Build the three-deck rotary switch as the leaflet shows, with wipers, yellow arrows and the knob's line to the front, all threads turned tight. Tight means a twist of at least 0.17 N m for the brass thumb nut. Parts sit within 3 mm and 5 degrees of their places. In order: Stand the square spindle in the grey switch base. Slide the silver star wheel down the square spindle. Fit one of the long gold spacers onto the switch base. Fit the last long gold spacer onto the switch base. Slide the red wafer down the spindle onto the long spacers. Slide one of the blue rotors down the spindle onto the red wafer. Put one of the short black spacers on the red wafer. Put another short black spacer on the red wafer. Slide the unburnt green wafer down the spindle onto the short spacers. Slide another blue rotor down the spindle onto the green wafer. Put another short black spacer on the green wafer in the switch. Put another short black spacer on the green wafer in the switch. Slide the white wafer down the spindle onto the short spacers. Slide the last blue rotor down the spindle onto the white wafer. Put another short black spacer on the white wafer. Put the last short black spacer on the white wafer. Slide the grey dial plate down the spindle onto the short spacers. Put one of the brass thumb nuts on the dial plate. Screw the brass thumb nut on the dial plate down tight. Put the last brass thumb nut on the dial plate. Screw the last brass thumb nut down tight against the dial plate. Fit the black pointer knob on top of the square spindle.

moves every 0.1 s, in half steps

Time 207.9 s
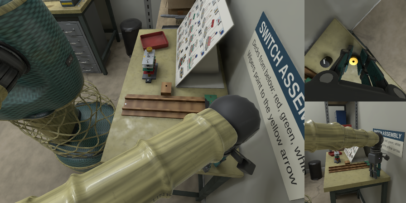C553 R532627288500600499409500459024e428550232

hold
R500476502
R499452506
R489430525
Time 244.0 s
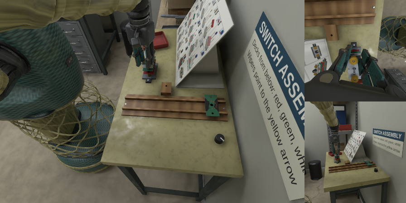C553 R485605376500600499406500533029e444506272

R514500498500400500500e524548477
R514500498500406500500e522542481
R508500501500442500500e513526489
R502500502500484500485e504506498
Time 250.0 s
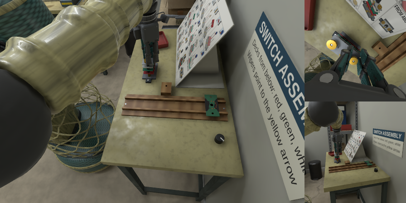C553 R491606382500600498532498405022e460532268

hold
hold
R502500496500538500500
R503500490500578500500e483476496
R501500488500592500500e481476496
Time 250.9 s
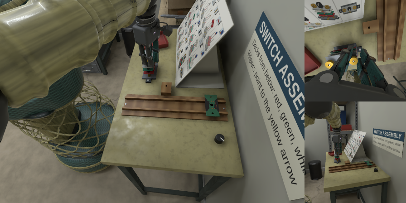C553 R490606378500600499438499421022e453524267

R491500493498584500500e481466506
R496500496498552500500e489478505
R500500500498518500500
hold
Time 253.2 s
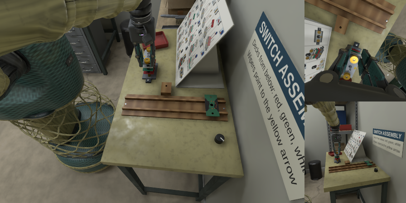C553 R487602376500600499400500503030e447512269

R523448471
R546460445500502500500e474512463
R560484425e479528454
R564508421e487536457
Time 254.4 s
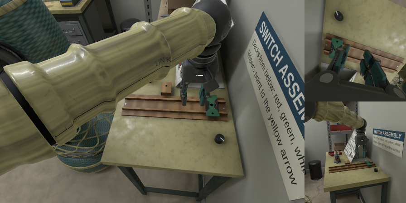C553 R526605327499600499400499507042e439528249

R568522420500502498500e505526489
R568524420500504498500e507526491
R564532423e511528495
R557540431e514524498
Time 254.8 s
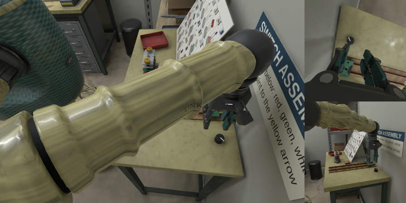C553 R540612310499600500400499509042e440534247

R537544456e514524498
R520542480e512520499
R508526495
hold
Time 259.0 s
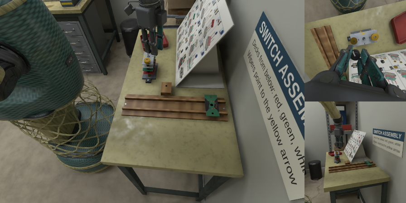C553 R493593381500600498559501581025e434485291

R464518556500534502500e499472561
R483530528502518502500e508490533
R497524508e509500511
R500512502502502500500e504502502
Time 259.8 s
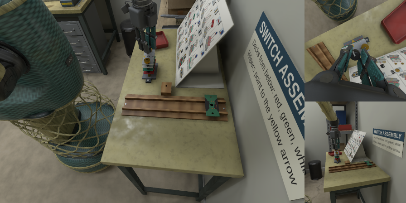C553 R488598389500600499572501569024e435481300

hold
R500502500
R500506500500498500500
R498510500
R500510500
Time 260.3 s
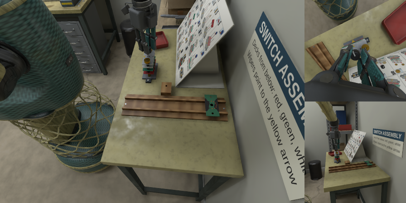C553 R488599389500600499571501570024e435482300

R500510500
R500510500
hold
hold
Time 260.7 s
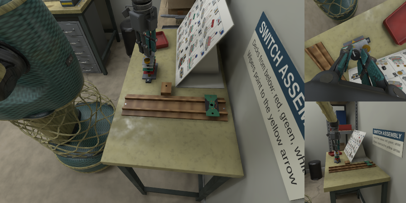C553 R488601389500600499571501570024e436482301

hold
R500504502
R500508502
R500512502
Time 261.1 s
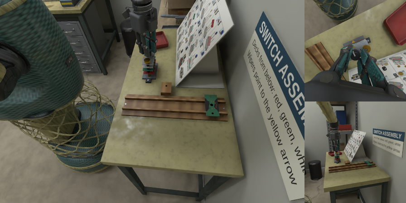C553 R488602389500600499571501570024e436482301

R500514502
R500520502
R500526502e512510503
R500530502e515512504
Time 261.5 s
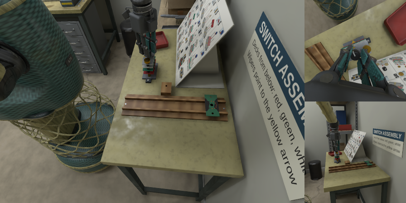C553 R488602389500600499571501570024e437482302

R500536502e517510506
hold
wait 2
R500528502
R500518502
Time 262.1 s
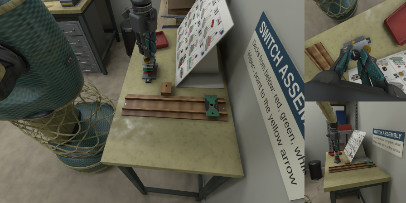C553 R488602389500600499571501570024e437482301

R500510502
R500502502
R500498502
R500496502
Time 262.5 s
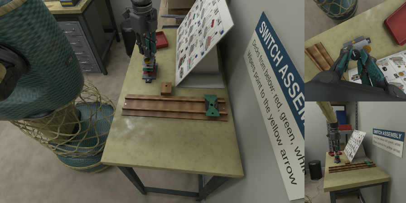C553 R488602389500600499571501570024e436482301

R500494502
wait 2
R500496502500500500510
R500500502
hold
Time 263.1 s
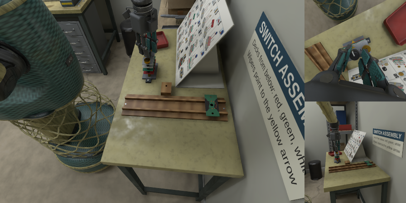C553 R488602389500600499571501570034e436482302

hold
hold
hold
hold
hold
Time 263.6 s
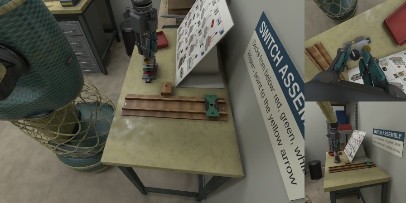C553 R488602389499600499571501570035e436482302

R500476500500500500512e491498491
R498448500500500500540e478492484
R486420502500500500540e462482480
R470408503500500500540e449476479
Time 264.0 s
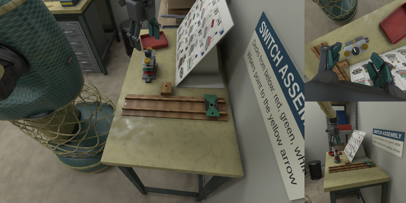C553 R486589389500600499572501570084e431480298

R447416508500500500530e439474481
R428432508e438474483
R434454507e450480487
R450472505e469488491
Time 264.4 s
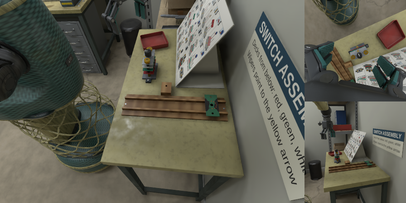C553 R472576391500600499572500570111e418474295

R476488503
R492496501
hold
hold
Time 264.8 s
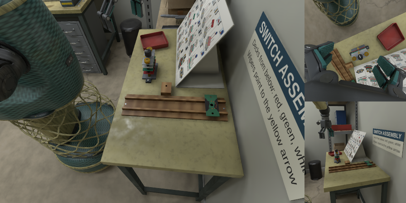C553 R470574391500600499572501570111e416473294

hold
hold
hold
hold
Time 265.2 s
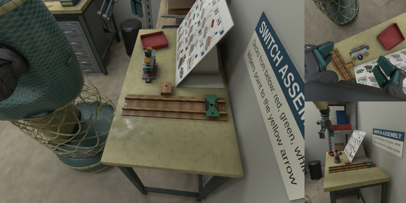C553 R470575391500600499572501570111e416474294

hold
hold
hold
hold
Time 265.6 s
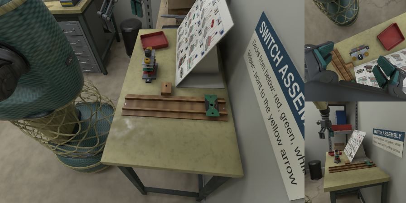C553 R470575391500600499572501570112e416474294

done
